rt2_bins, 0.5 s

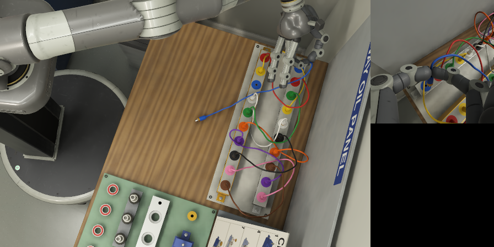R 851 146 127, 43 -62 -66, -78 -62 7, 0, tips 0 -14 158, 30 113 166, 0 8 161, -30 112 166. Base. Camera 543 -364 1408, -2 23 -97, 99 10 0

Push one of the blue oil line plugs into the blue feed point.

0 135 126 92 125 128 131 255 128 128 128 128 128 128 128 128 128 128 128 128 128 128 128
